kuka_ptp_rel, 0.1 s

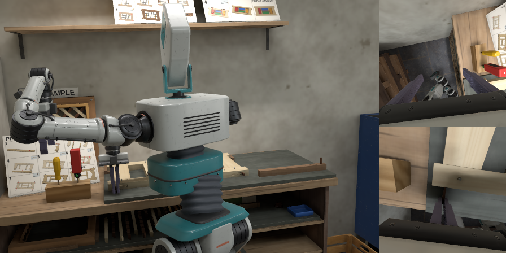R joints 72 -8 -82 67 -101 91 100, 403 123 35, -15 7 -99, -43 -90 0, 7. L joints 150 81 -119 110 -70 115 -87, 330 419 306, 0 0 -100, 88 -47 0, 128. Torso joints 333. Base. Camera -1072 835 620, 78 -60 -19, -62 -79 -4

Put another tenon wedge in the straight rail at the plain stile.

R: PTP_REL {A1 0.01, A2 0.07, A3 0.01, A4 0.14, A5 0.01, A6 0.03, A7 0.07}
R: GRIP(0.0)
